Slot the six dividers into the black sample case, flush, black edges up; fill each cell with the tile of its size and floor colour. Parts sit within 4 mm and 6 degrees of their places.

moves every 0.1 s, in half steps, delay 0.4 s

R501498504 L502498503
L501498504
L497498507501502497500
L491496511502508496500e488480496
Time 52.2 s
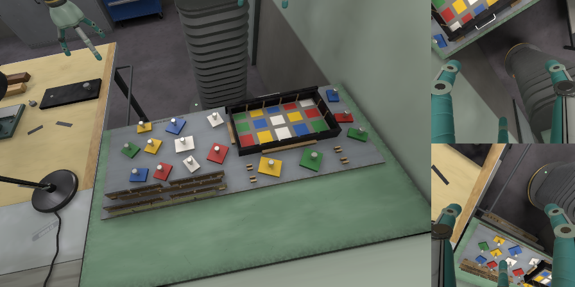C558 R371597422500600500598500520142t500418647i571541647m429541647e340543486 L531581442500600500402500480142t500582647i571459647m429459647e596538462

L485496517503512493500e479462498
L480496524505516489500e471442500
L478496532506518484500e461426503
L478496539509520482500e450412508
L482496544511518478500e443400515
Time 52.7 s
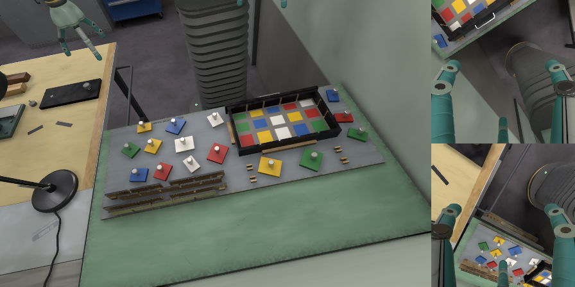C558 R371597422500600500598500520142t500418647i571541647m429541647e340543486 L529581443502600501401502483142t500582647i571459647m429459647e594536461

R502496503 L488498550513514477500e435392525
L495498552513508477500e427388535
L502496552513502477500e425388547
L511496551511494478500e422390556
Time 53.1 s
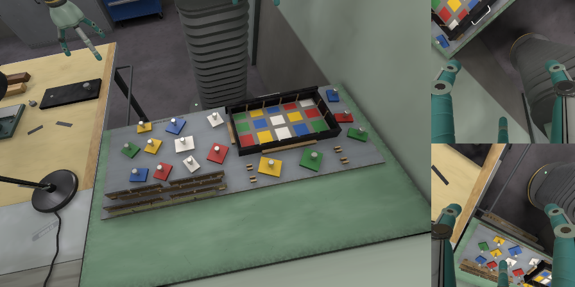C558 R371597422500600500598500520142t500418647i571541647m429541647e340543486 L526580449513599505401513494142t500582647i571459647m429459647e587522462

L516494547508486480500e421398564
L519492542505480482500e421408569
L519490538501478484500e425420571
L520490532499476488500e432434566
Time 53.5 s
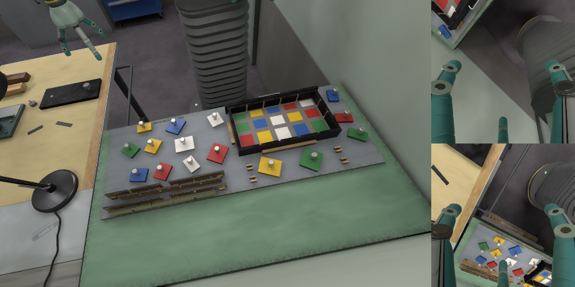C558 R371597422500600500598500520142t500418647i571541647m429541647e340543486 L526580457527596512404527499142t500582647i571459647m429459647e574503470

L518490526496476491500e440446561
L516490520495480493500e452460550
L512492514497484495500e463472538
L508494509e476484521
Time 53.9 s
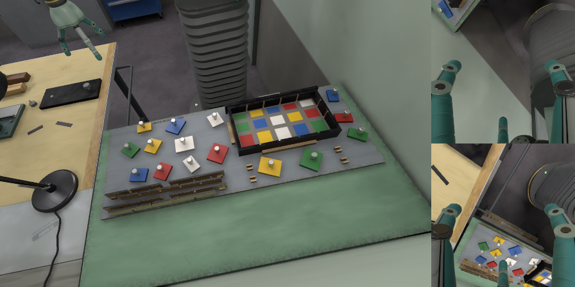C558 R371597422500600500598500520142t500418647i571541647m429541647e340543486 L529579464534592517408537488142t500582647i571459647m429459647e562488482

hold
L502498503498498501500
L502498503
hold
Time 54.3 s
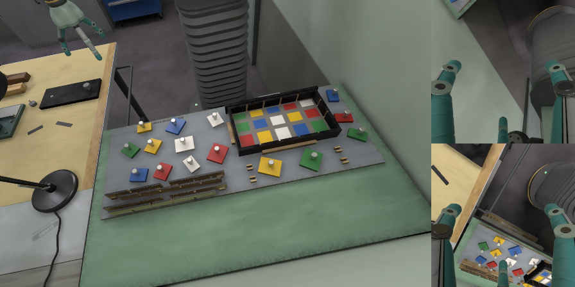C558 R371597423500600500598500520142t500418647i571541647m429541647e340543486 L531578466536591519411539478142t500582647i571459647m429459647e556483489

L502498503500500500500
hold
B501498504
B505494513
